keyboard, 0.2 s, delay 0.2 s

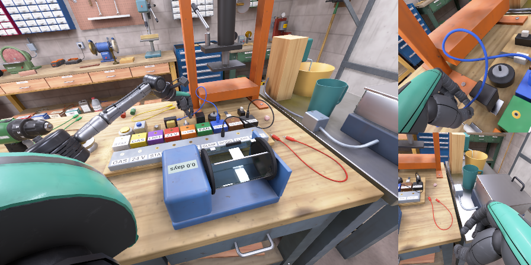R 434 120 108, -45 87 17, 36 0 93, 10, tips 15 29 124, 15 65 125, 6 44 74, -10 40 66, -21 39 60. L -64 350 611, 27 96 -6, -35 4 -94, 0, tips 15 -38 125, 16 -54 126, 6 -43 75, -10 -40 66, -21 -39 60. Base. Head 38 31. Camera 414, -5 60 80, 100 8 0

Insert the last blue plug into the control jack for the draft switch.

L> r9 thumb 0 -2 0 index 0 0 -1
